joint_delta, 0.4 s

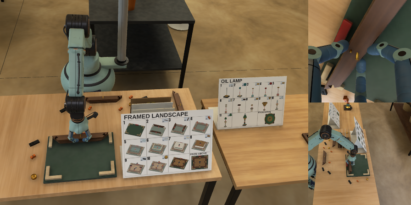R joints 5 31 97 0 51 -4, 475 -42 45, -12 0 -99, 99 -1 -12, 30, tips 0 -28 146, 16 13 144, -16 13 144. Torso joints 266. Base. Camera 1522 48 1221, -72 18 -67, 17 98 8

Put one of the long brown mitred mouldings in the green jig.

R500506508500484501485t500509497i496495498m504495498 B500500500
